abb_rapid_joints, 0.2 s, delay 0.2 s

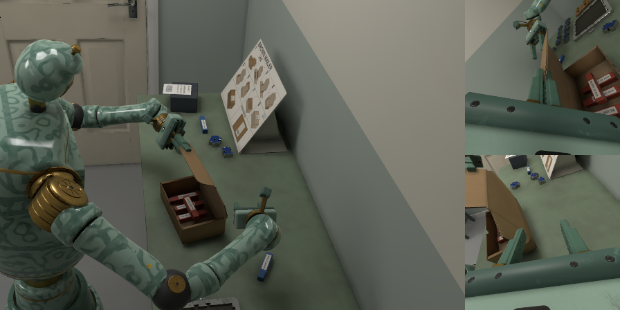R joints 60 48 -54 80 140 -65 -50, 580 -183 175, 24 87 -44, 96 -28 -2, 58. L joints 31 37 -29 106 126 -57 -112, 480 76 213, 21 -97 -10, -42 0 -91, 2. Torso joints 335. Base. Camera 18 -1159 1245, 35 70 -62, 92 -40 8
T_ROB_R: MoveAbsJ [59.7,47.9,-54.5,80.0,140.1,-65.1,-49.9], vmax, fine, tool0;
T_ROB_R: g_MoveTo 58.3;
T_ROB_L: MoveAbsJ [30.8,37.0,-28.6,106.5,126.2,-56.9,-111.8], vmax, fine, tool0;
T_ROB_L: g_MoveTo 2.2;
Set_torso [335.1];
Set_base [0.0,0.0,0.0];

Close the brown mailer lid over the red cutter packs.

T_ROB_R: MoveAbsJ [56.3,49.2,-54.1,86.5,142.9,-68.8,-54.8], vmax, fine, tool0;
T_ROB_L: MoveAbsJ [19.7,22.3,-14.4,101.0,129.6,-68.9,-161.1], vmax, fine, tool0;
T_ROB_L: g_MoveTo 0.0;
Set_base [0.1,0.1,0.0];
